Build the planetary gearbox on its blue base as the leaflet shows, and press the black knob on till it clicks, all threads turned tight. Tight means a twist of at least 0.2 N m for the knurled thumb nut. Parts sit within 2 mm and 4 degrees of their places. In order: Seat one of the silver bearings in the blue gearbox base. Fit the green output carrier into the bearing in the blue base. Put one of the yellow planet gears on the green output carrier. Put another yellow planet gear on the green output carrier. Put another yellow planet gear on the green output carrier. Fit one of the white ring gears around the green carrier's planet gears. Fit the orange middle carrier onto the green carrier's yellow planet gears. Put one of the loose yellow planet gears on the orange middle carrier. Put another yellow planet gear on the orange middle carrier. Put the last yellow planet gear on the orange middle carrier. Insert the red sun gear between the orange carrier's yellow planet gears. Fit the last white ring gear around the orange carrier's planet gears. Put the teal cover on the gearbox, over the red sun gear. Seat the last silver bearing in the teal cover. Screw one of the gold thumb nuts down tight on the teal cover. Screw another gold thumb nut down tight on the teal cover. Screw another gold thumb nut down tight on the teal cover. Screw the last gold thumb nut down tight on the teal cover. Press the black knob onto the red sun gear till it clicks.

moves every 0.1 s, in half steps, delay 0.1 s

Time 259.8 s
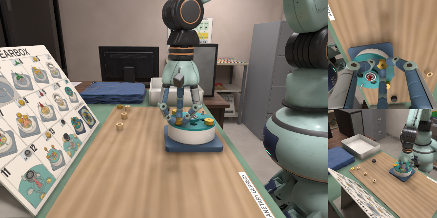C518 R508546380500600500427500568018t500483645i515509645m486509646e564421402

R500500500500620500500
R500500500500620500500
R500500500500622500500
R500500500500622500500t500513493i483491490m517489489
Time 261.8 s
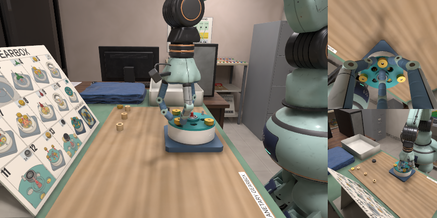C518 R508544379500600500450500586032t500476647i520512646m480512647e565421403

R499500502500380500500
R500500500500380500500
R500500500500380500500
R500500500500380500500
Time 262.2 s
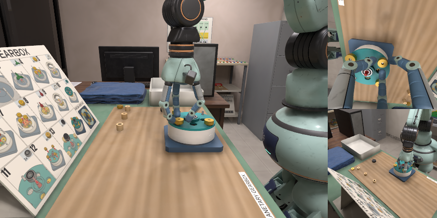C518 R508544380500600500403500525032t500476647i520512646m479512647e565421403

R500500500500382500500
R500500500500380500500
R500500500500380500500
R500500500500380500500
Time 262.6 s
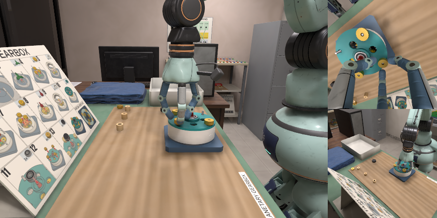C518 R508544380500600500420500440032t500476647i520512646m479512647e565421403

R500500500500380500500
R500500500500382500500
R500500500500380500500
R500500500500380500500
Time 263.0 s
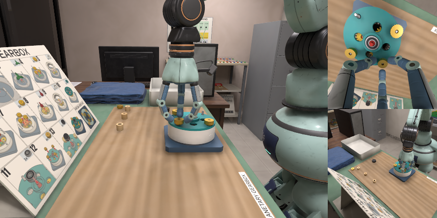C518 R508544380500600500496500400032t500476647i520512646m479512647e565421403

R500500500500380500500
R500502500500378500500
R500504500500378500500
R500506500500380500500t500505500i496498500m505498500
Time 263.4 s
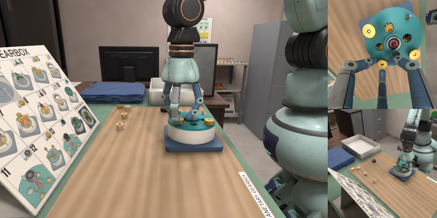C518 R508544380500600500583500444032t500476647i520512646m479512647e565421403

R500506500500380500500
R500504500499388502500t500505500i496498500m505497500
R500502500499430502500i498499500m501499500
R500502500500476500500t500507497i491495496m510494495
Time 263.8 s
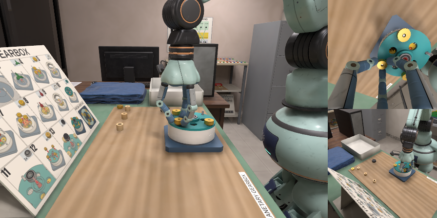C518 R507545379500600500599500512023t500480647i517510646m483510647e564421403

Rt500514493i483490490m518490489
R500500500500500500500m518490489
Rm517491490
R500498500500508500500
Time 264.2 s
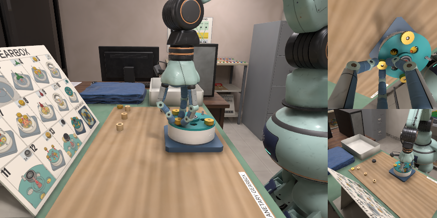C518 R507546379500600500599500516019t500482646i515508645m485509646e564421402

R500498500500550500500
R500498500500594500500
R500498500500614500500t500513494i484492491m517490490
R500498500500618500500t500515492i481490489m519488488
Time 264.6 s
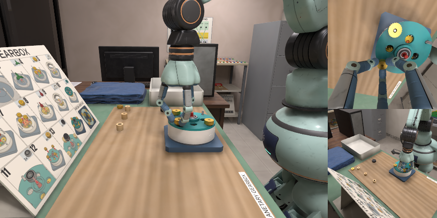C518 R507546379500600500595500470019t500482646i515508645m485509646e564421403

R500498500500620500500t500517491i479489487m522487486
R500500500501622498500i478488486m523486485
R500498500501620498500t500517491
R500498500500620500500
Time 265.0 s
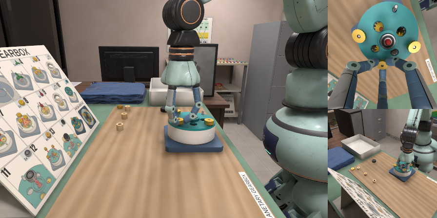C518 R507546379500600500536500407018t500483646i515508645m485509646e564421402

R500500500500618500500
R500498500500620500500
R500498500500620500500
R500500500500622500500
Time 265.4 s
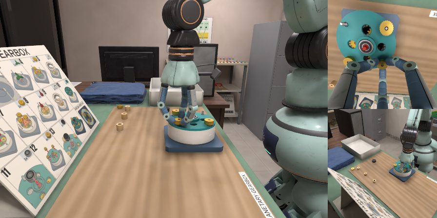C518 R507546379500600500450500414018t500483646i515508645m486509646e564421402

R499498502500618500500
R499498502500620500500
R500500500500620500500i477489485m521486485
R502498501500620500500
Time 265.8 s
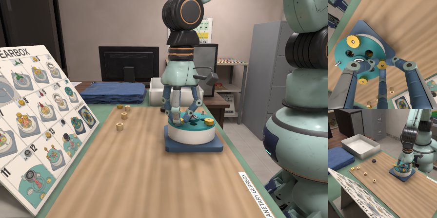C518 R507546379500600500401500485018t500483646i515508645m486509646e564421402

R502498501500620500500
R500500500500618500500
R502498501500620500500
R502498501500620500500
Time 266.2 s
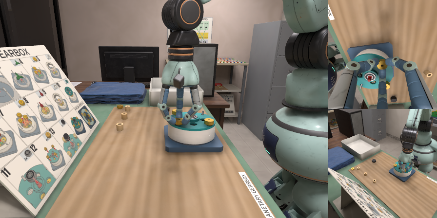C518 R507546379500600500435500576018t500483646i515508645m486509646e564421402

R502500501500620500500
R502498501500618500500
R502498501500618500500
R502498501500620500500t500514493i483492490m517489490
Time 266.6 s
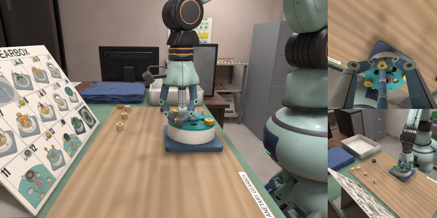C518 R507546379500600500518500598018t500483646i515508645m486509646e564421402

R500498500500620500500t500505498i494497497m506496497
R500498500500610500500t500499500i501501500m499501500
R500498500500568500500t500497500i503502500m498502500
R500500500500526500500t500497500m497501500
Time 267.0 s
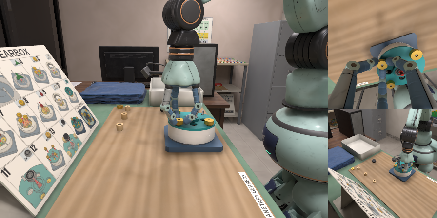C518 R507546379500600499578501562022t500481646i516509646m484510646e564421403

hold
hold
R500494500500450500500t500499500i501501501m498501500
R500488500500400500500t500498500i502501501
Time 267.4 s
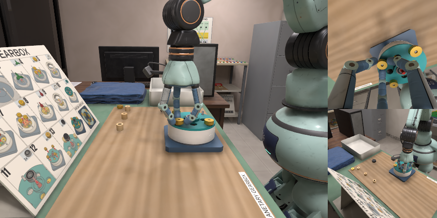C518 R507546379500600499579501562026t500479646i518510645m482510646e564421403

R500490500500382500500i502502501m498501500
R500498500500382500500
R500500500500380500500i501501500
R500500500500380500500
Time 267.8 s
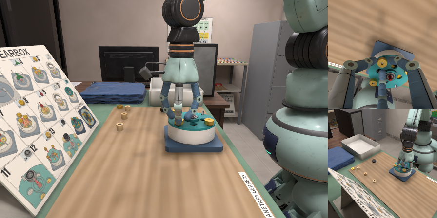C518 R508544379500600500503500600030t500477646i520512646m480511646e565421403

R500500500500380500500i501500500
R500502500500380500500
R500500500500380500500
R500500500500380500500
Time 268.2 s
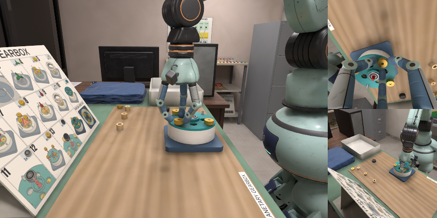C518 R508544379500600500424500565031t500477646i521512646m480511646e565421403

R500500500500380500500
R500500500498382499500
R500500500498382499500
R500500500500380500500
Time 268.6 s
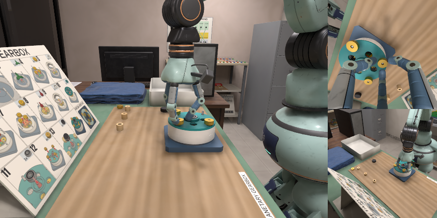C518 R508544379500600500402500481031t500477646i521512646m480511646e565421403

R500500500500380500500
R500500500500382500500
R500500500500380500500
R500500500500380500500
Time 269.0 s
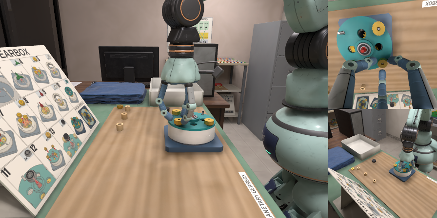C518 R508544379500600500453500412031t500477646i521512646m480511646e565421403

R500500500500380500500
R500500500499382502500
R500500500499380502500
R500500500500380500500
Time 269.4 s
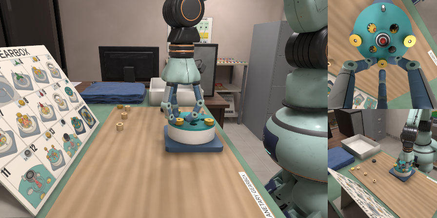C518 R508544379499600500540500408031t500477646i521512646m480511646e565421403

R500504500500380500500
R500506500500380500500t500504500i496498500m504498500
R500506500500380500500
R500504500500390500500
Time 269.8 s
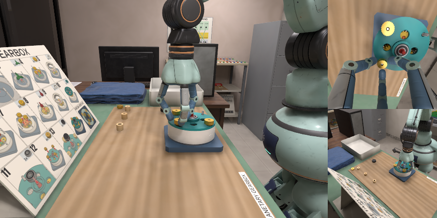C518 R508545379500600500599500485026t500479646i518510646m482510646e564421403

R500502500500430500500t500504500i496498500m504498500
Rt500503499i495497498m505497498
R500500500499496502500t500510495i487492493m513492493
Rt500513493i484490490m517490490
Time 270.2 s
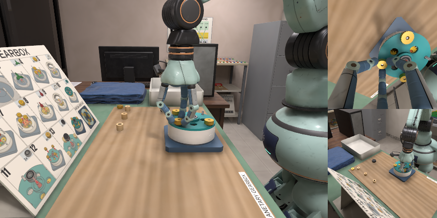C518 R507545379500600500599500516022t500481646i516509646m484509646e564421402

R500500500500500500500
R500500500500508500500i485492491m515491491
R500500500500550500500t500511495
R500500500500594500500
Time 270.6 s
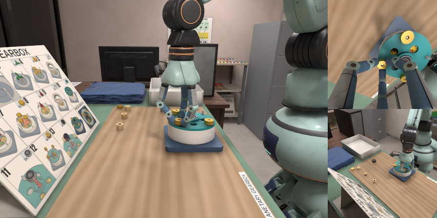C518 R507546379500600500600500509019t500482645i515508645m485509646e564421402

R500500500501614498500t500512494i484491491m516490490
R500498500501620498500t500514493i482490489m519489488
R500500500500620500500t500516491i480489487m521488486
R500500500500620500500t500517491i479488486m522487485
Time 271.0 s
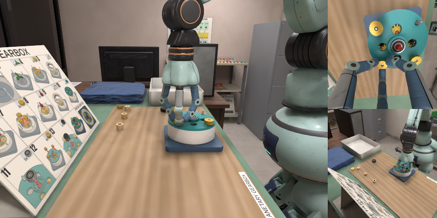C518 R507546379500600500573500432019t500482645i515508645m485509645e564421402

R500498500500620500500m521487486
R500498500500620500500
R500500500500620500500
R499500502500620500500
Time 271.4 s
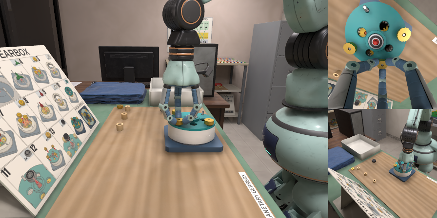C518 R507546379499600500492500400019t500483645i515508645m485509645e564421402

R499498502501618498500
R500498500501620498500
R500500500500618500500
R502500501500620500500
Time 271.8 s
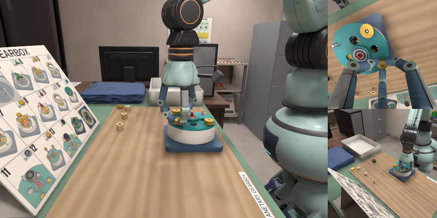C518 R507546379500600501418501443019t500483645i515508645m485509645e564421402

R502498501500620500500
R499500502500620500500
R500500500500620500500
R502498501500618500500
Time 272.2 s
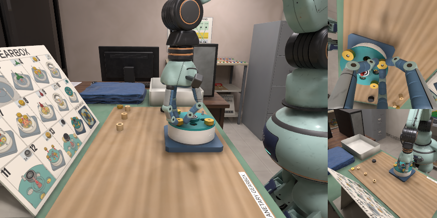C518 R507546379500600500404500530018t500483645i515508645m486509645e564422402

R500500500500620500500
R500500500500620500500
R500498500500620500500
R500500500500620500500
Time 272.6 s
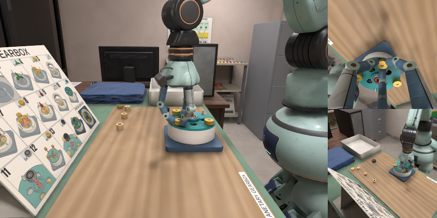C518 R507546379500600500463500593018t500483645i515508645m485509645e564421402

R500500500500620500500
R500498500500620500500t500513494i483492491m516489490
R500500500501618498500t500504498i494497497m506496497
R500500500501612498500t500499500i501500500m499501500
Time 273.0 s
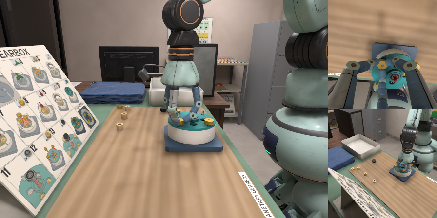C518 R507546379500600499549501587019t500482645i515508645m485508645e564421403

R500500500500570500500t500497500i503501500m498502500
R500500500502526501500
hold
R500500500500500500500
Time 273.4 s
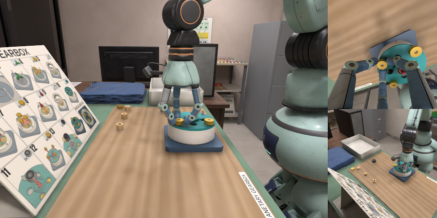C518 R507546379500600500581500559025t500479645i518509645m483511645e564421402

hold
hold
R500494500500450500500
R500488500500402500500
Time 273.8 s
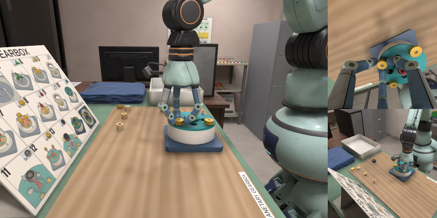C518 R507545379500600500572500570025t500479645i518509645m483511645e564421403

R500492500500384500500t500499500i501501500m498500500
R500498500500382500500t500498501i502502501m497501501
R500500500500378500500
R500500500500380500500t500498501i502502501
